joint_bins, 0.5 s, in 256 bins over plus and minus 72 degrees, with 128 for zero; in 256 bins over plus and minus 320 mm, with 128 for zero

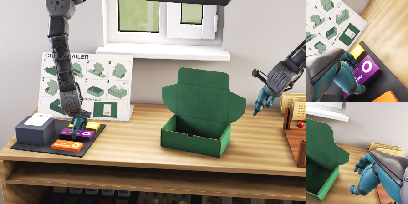R joints -64 72 -52 115 84 57 -19, -53 -279 204, 3 37 -93, 100 -7 0, 40, tips 15 20 124, 24 74 125, 6 74 125, -10 40 66. L joints -42 48 -68 69 -81 -65 147, -129 423 29, 0 23 -97, -100 -6 -1, 51, tips 15 -15 125, 24 -81 125, 7 -80 125, -10 -40 62. Torso joints 694. Base. Camera -1631 -410 867, 88 30 -38, 32 -95 1

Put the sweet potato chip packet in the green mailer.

128 128 128 128 128 128 128 105 128 128 128 128 128 128 128 128 128 128 128 128 113 146 131 181 138 112 94 95 128 127 128 128 128 128 128 128 128 128 128 126 128 128 128 128
